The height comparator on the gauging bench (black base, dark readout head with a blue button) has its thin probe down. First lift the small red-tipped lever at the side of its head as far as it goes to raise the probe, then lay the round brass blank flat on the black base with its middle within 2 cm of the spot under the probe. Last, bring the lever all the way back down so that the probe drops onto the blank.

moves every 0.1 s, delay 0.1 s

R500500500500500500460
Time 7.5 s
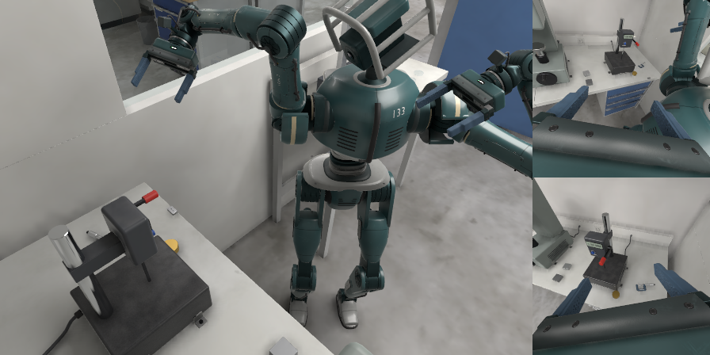C543 R430622453461552424408482534110e507581445 L591621425415547478475500597110e676657416

R500504495501502499460
R501511486502504497460
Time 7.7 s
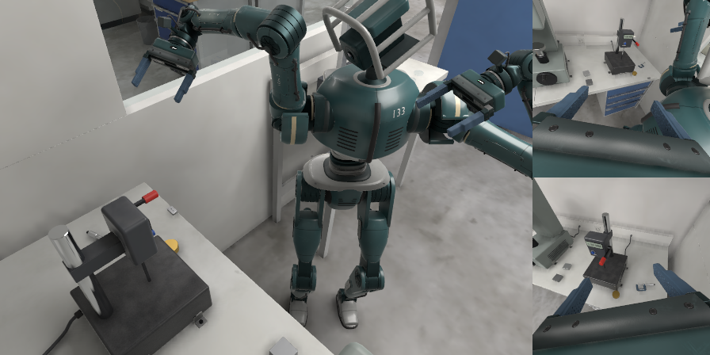C543 R430622453461552424408482535103e507581445 L591621425415547478475500597110e676657416

R502519475504507494460
R503527467505510491460
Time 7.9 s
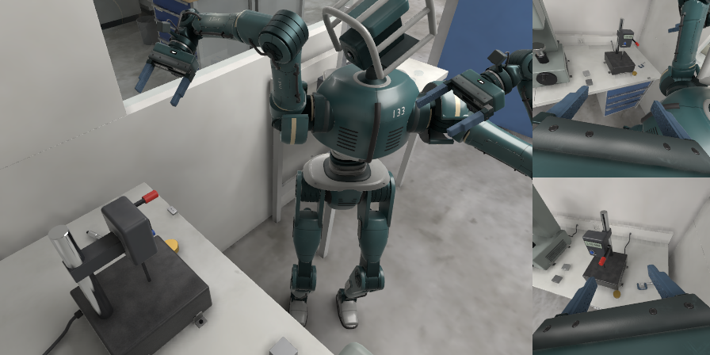C543 R430625449460555427409484538085e508582442 L591621425415547478475500597110e676657416

R504532462506512490468
R504532461507512490500
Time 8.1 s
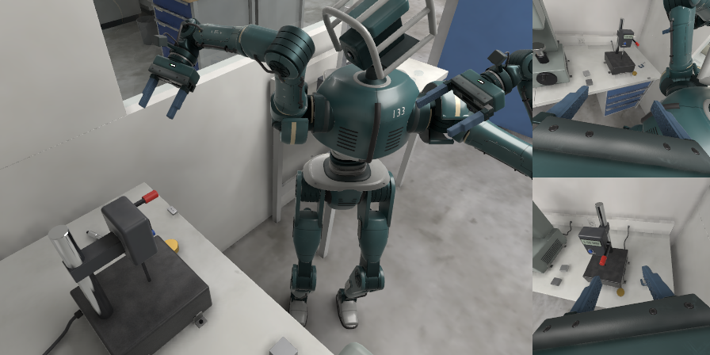C543 R431631441458561432411489545067e511587433 L591621425415547478475500597110e676657416

R504533461507512489500
R504532461507512489500
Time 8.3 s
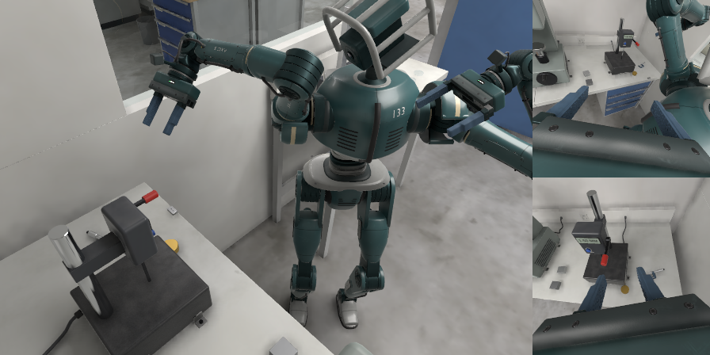C543 R432638433458568440415493552049e515595424 L591621425415547478475500597110e676657416

R505532462507511490500
R505532462507511490500
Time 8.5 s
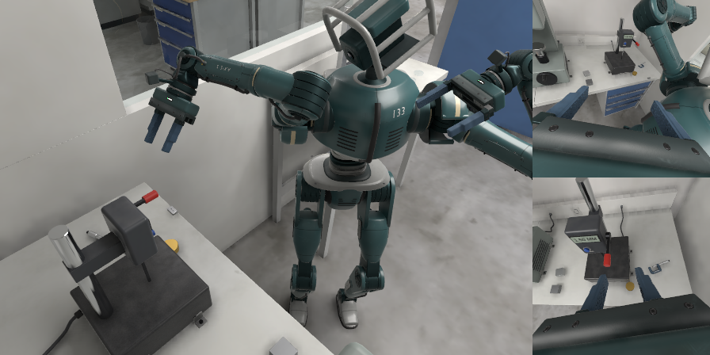C543 R433645425458574447420497559048e519603417 L591621425415547478475500597110e676657416

R504528467506511492500
R503521475505509494500
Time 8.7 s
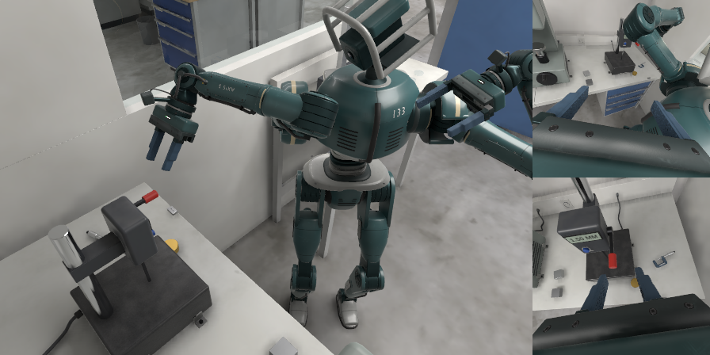C543 R433652417460580455425499566048e523611412 L591621425415547478475500597110e676657416

R502513484503505496500
hold
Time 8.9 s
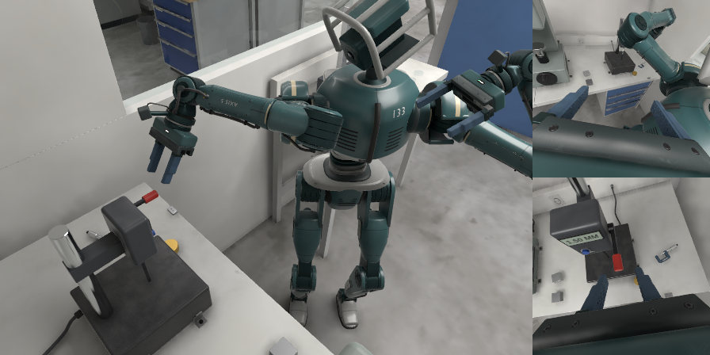C543 R434656412460583460429500570048e526617409 L591621425415547478475500597110e676657416

R500501499
hold
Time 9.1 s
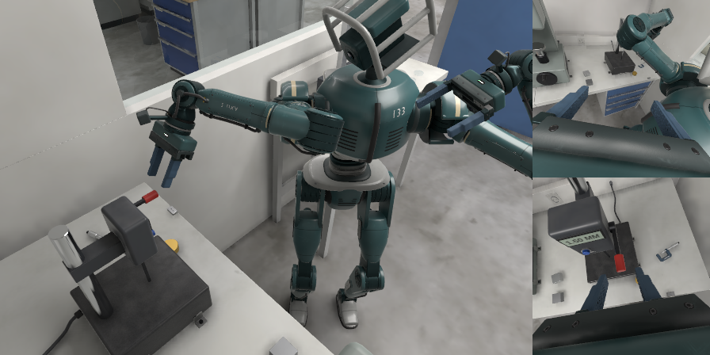C543 R434657411461583460429500570048e527618408 L591621425415547478475500597110e676657416

hold
R498504498
R494510494
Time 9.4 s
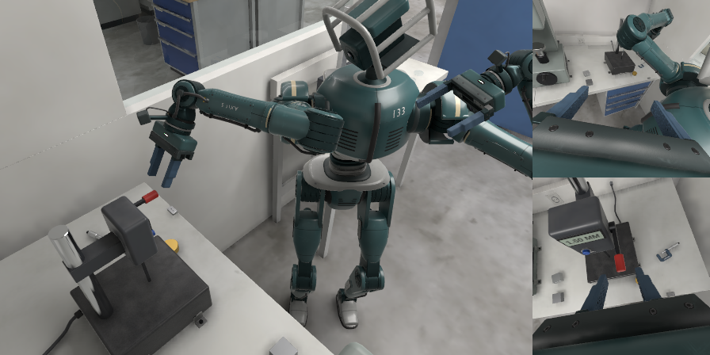C543 R434657411461583460429500570048e527618408 L591621425415547478475500597110e676657416

R491517490
R490521488
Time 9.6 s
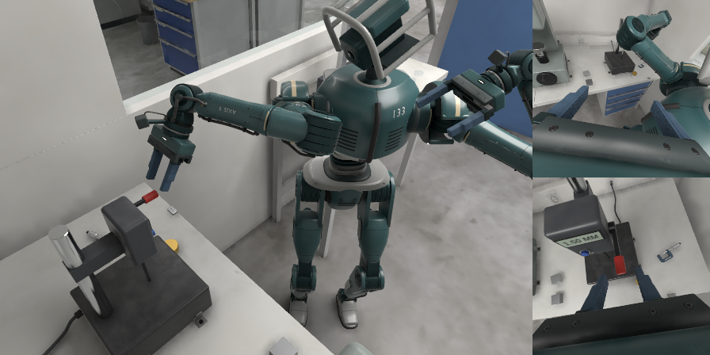C543 R432659409461583460429500570048e526619408 L591621425415547478475500597110e676657416

R490520489e493507496
R492515492
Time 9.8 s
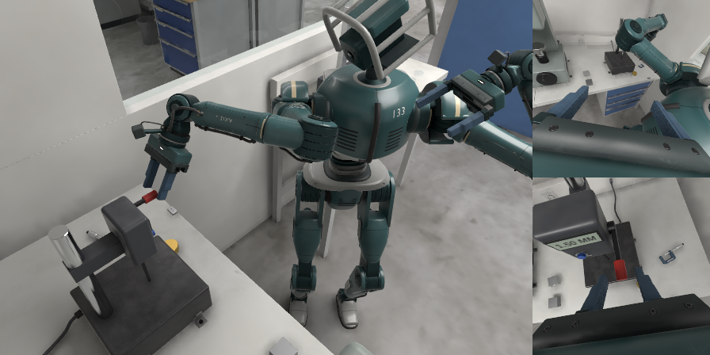C543 R430664407461583460429500570048e524622406 L591621425415547478475500597110e676657416

R496509495
hold
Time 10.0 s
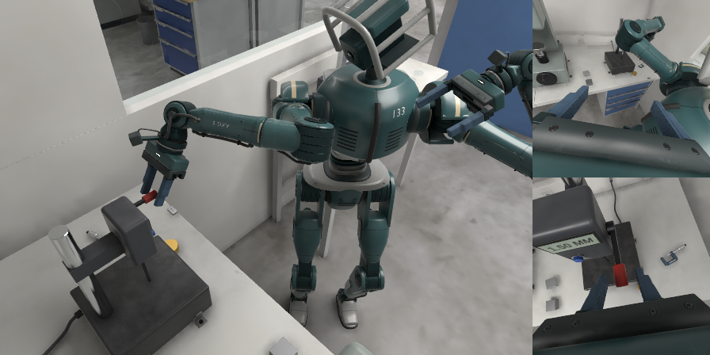C543 R429667405461583460429500570048e523622406 L591621425415547478475500597110e676657416

hold
R500499500500500500460
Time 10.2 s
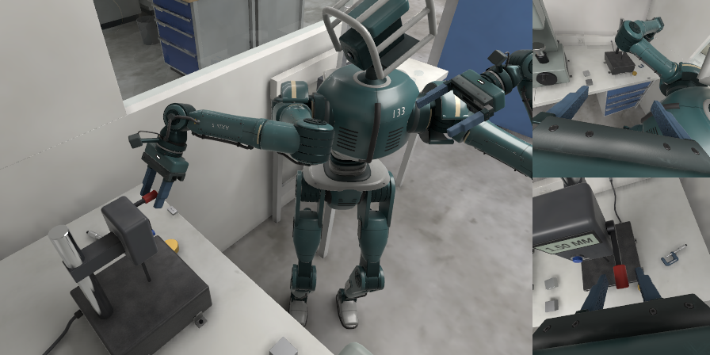C543 R429667405461583460429500570048e523623405 L591621425415547478475500597110e676657416

R499500500500500500460
R499500500500500500460
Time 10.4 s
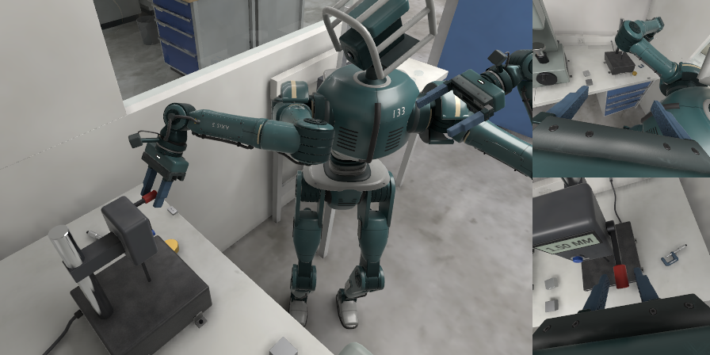C543 R429667405461583460429500570039e523623406 L591621425415547478475500597110e676657416

R500500500500500500465
hold
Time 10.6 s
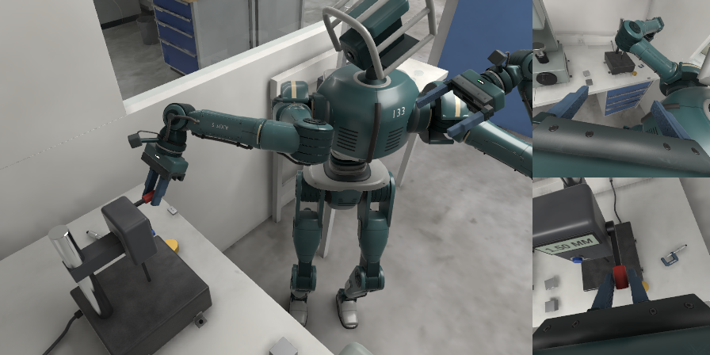C543 R428667405461583460429500570021e522623405 L591621425415547478475500597110e676657416

hold
hold
R500494500
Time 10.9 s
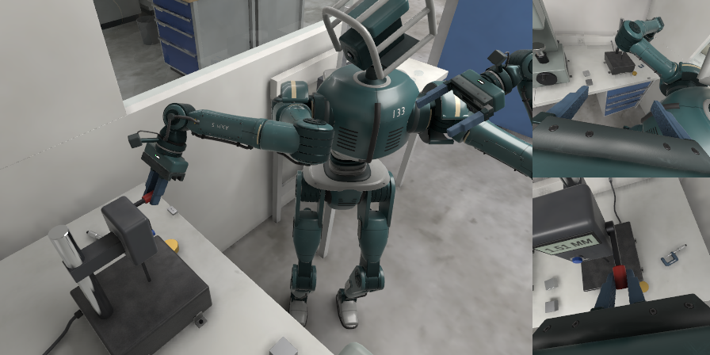C543 R428667405460583460429500571019e523623405 L591621425415547478475500597110e676657416

R500485499
R497474497500500500500
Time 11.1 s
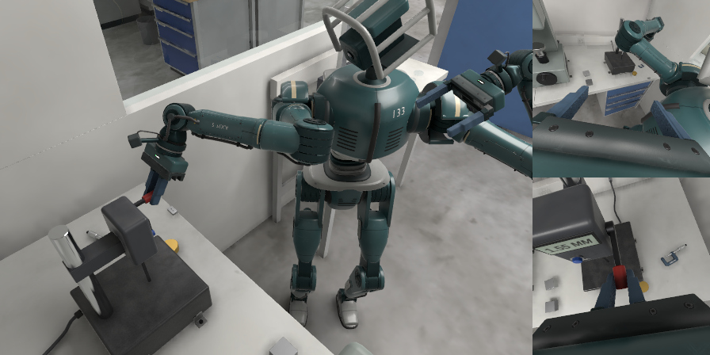C543 R428667405461583461429500571019e522623406 L591621425415547478475500597110e676657416

R494468494500499500500
R491468490
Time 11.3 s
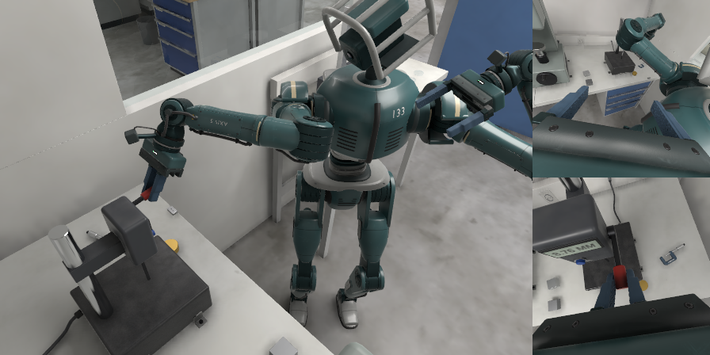C543 R428663405462584462430500571020e522621406 L591621425415547478475500597110e676657416

R488470487499499500500
R486473484499499501500
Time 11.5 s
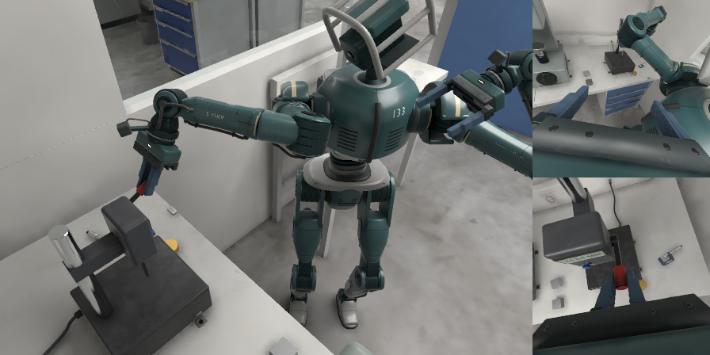C543 R427657403463586464430500571019e520619407 L591621425415547478475500597110e676657416

R484477483499500501500
R486483484
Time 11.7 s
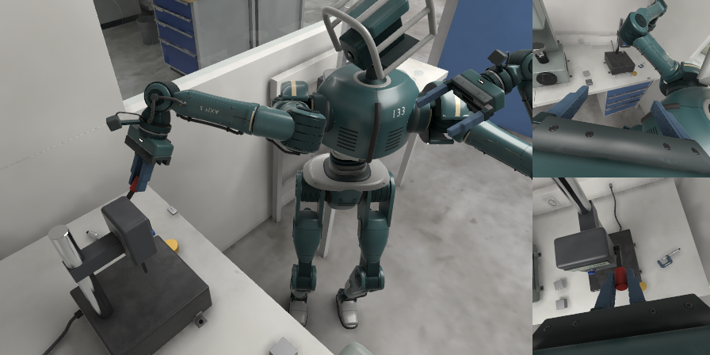C543 R424651401464586464429500571020e517617408 L591621425415547478475500597110e676657416

R489489488499500501500
R493493491
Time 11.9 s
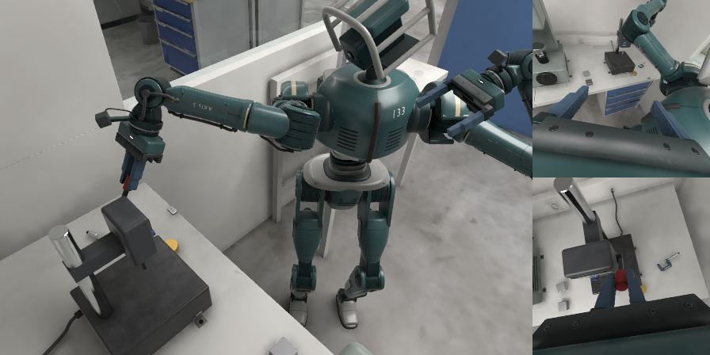C543 R421648398464586464429500571020e514616408 L591621425415547478475500597110e676657416

hold
hold
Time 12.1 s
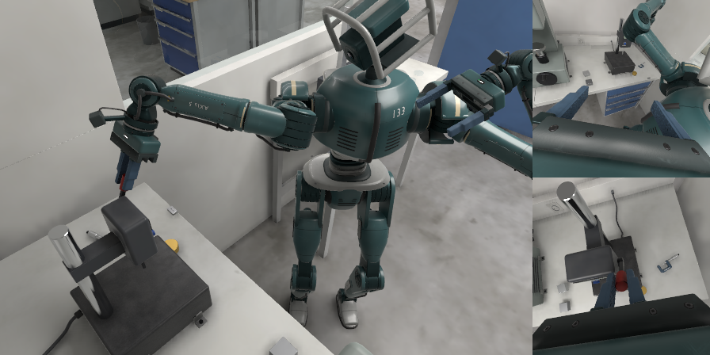C543 R420647397464587465429500571019e513616408 L591621425415547478475500597110e676657416

R497497496498499501522
hold
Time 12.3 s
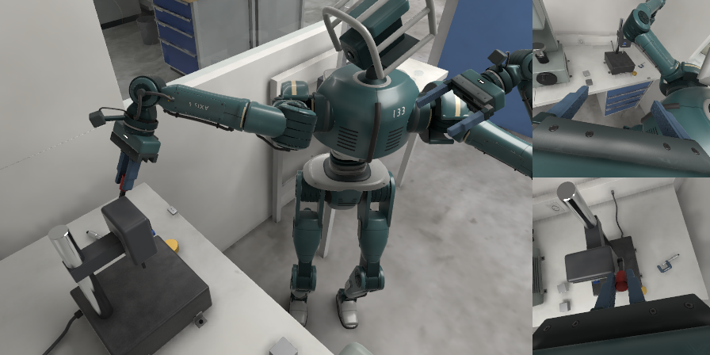C543 R420647397464587465429500571019e513616408 L591621425415547478475500597110e676657416

R499501499
hold
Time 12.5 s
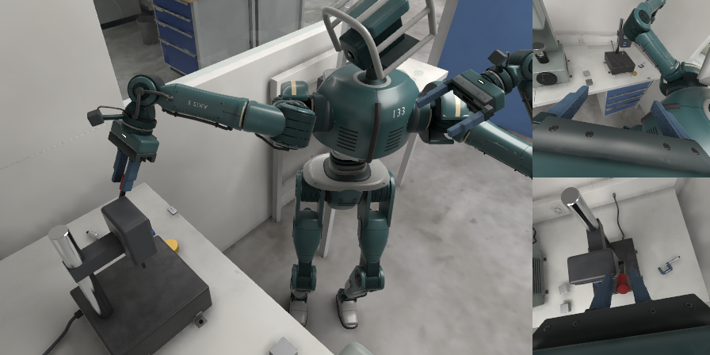C543 R419646396464586463429500570034e512615408 L591621424415547478475500597110e676657416

R501500500500500500534
R505501505
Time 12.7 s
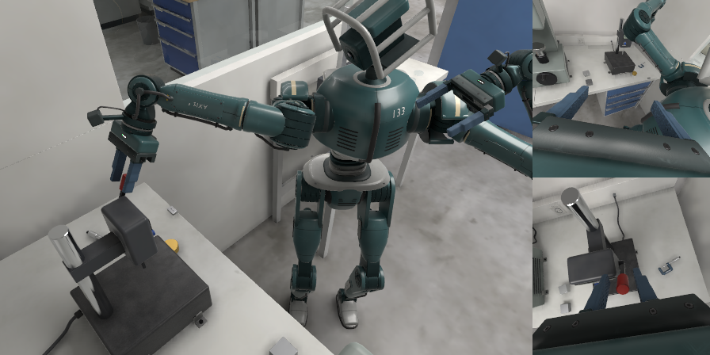C543 R419646396464586463429500570041e512615408 L591621425415547478475500597110e676657416

R512501513
R516509520497497502500
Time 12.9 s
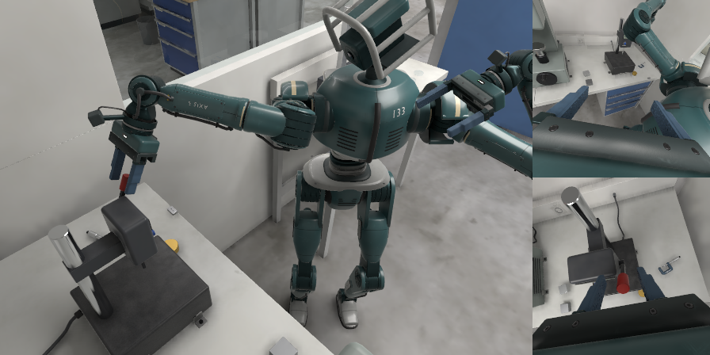C543 R420646396464586463429500570059e513615408 L591621425415547478475500597110e676657416

R516522525493493504500
R512534526491491505500
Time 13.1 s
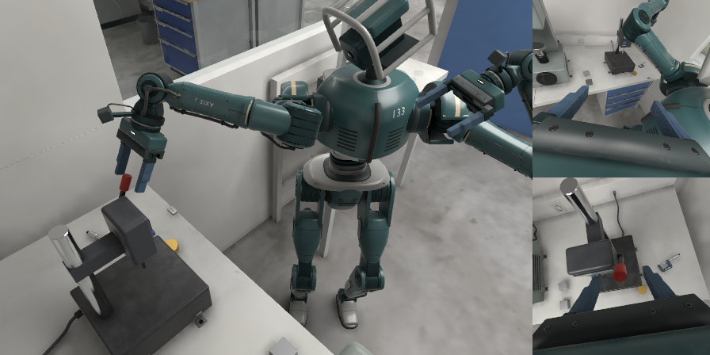C543 R423648400464585461428501569075e516615409 L591621425415547478475500597110e676657416

R507541525490491505500
R504543524489492505500
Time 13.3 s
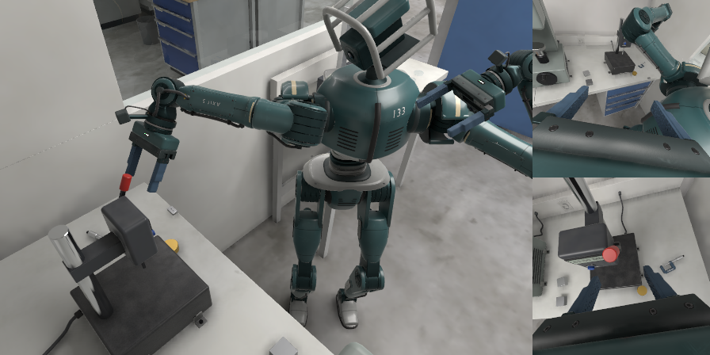C543 R426655406463580453423502564075e518614409 L591621425415547478475500597110e676657416

R503542524489493505500
R503542525490494506500
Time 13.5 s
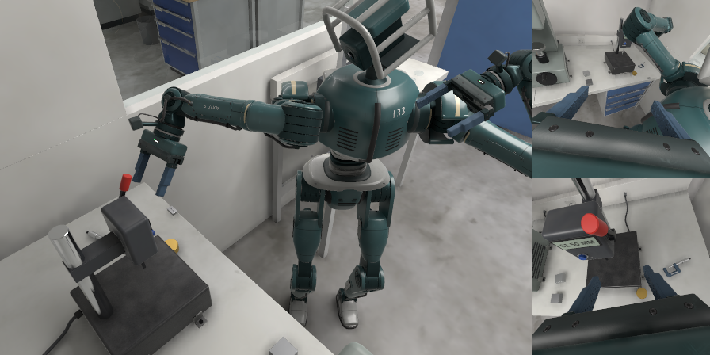C543 R427664411463574444419505559075e515614409 L591621425415547478475500597110e676657416

R502542526490494506500
R502542527490494507500
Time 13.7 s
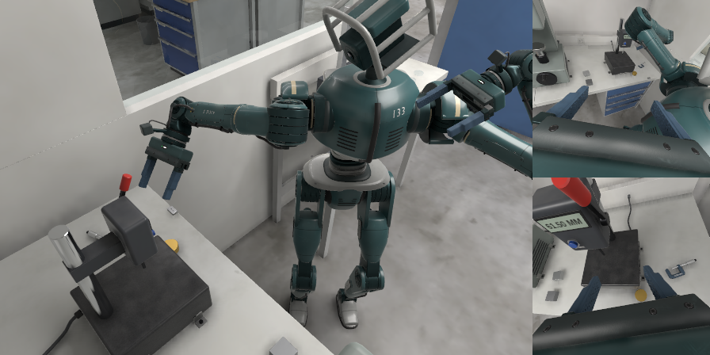C543 R428673416463568437417506555075e508615409 L591621425415547478475500597110e676657416

R502540527491493508500e438515511
R502536524493493508500e442518513
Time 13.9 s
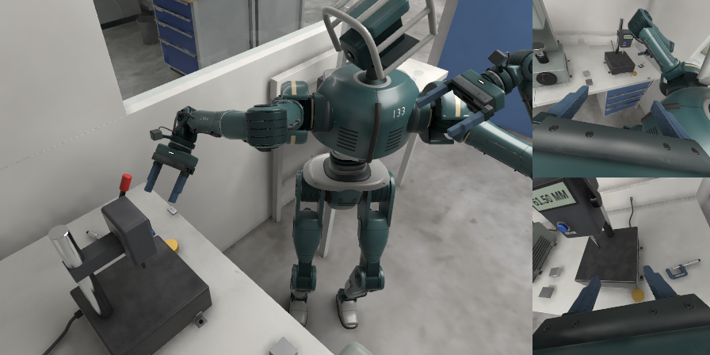C543 R428682422463561430414505551075e496617410 L591621425415547478475500597110e676657416

R502528519495494507500e452514515
R502517512497496505500e469507513
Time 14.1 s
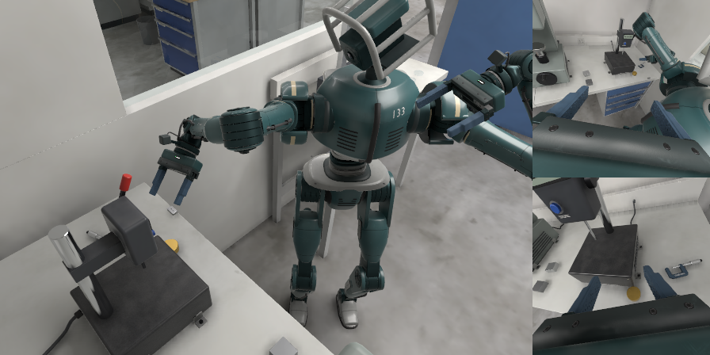C543 R429690427463555425411503546075e483621413 L591621425415547478475500597110e676657416

R502506505e487501507
R501501501
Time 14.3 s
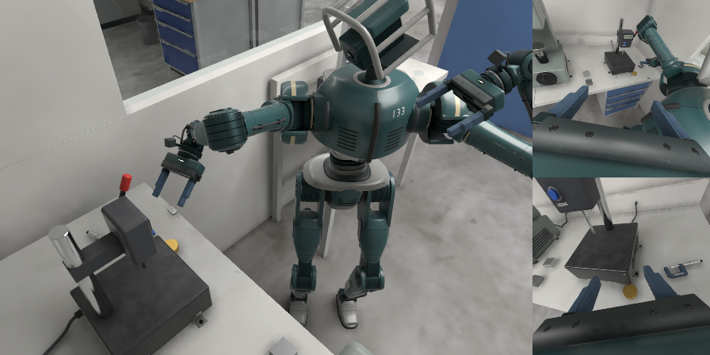C543 R429694430463551423410500544075e475623416 L591621425415547478475500597110e676657416

hold
hold
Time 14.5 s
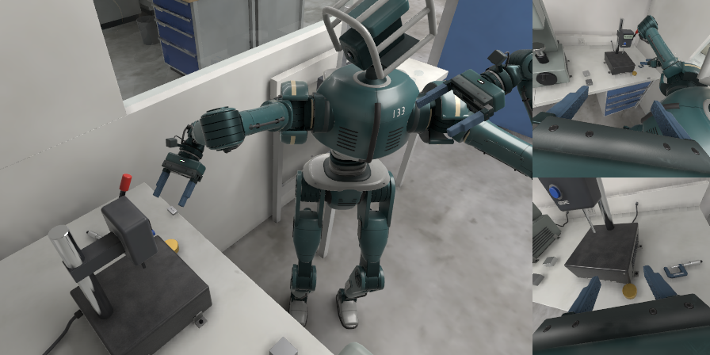C543 R430694430463551422410500543075e475623416 L591621425415547478475500597110e676657416

R500502500 L500502500
R500507500e501507500 L500508500e500508500
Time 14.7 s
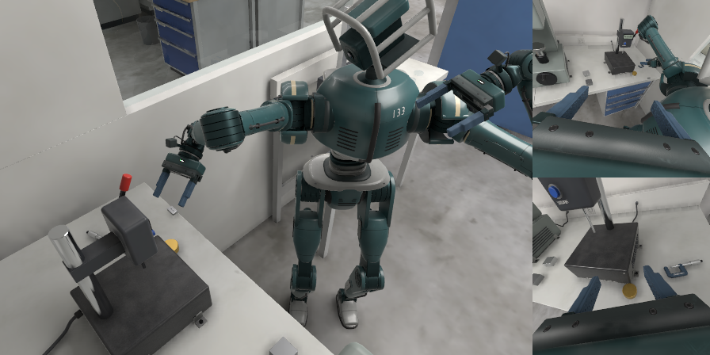C543 R430694430463551422410500543075e475623416 L591621425415547478475500597110e676657416

R500515500e502516500 L500515500e500516500
R500522500e502523499 L500522500e500522500
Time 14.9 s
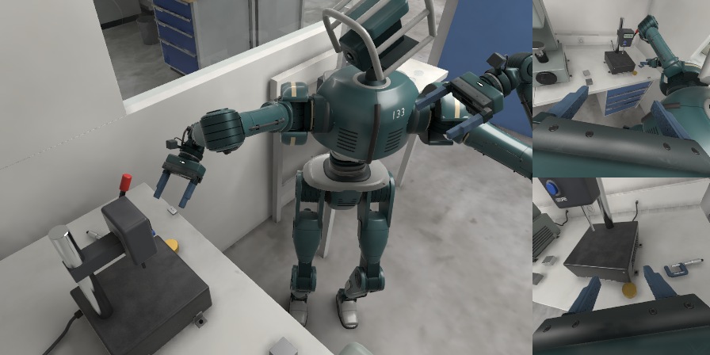C543 R430696430463551423410500543075e474624416 L591624425415547478475500597110e676658417

R500526499e499525500 L500526500e500526501
R500529500e497525500 L500529500e501529502
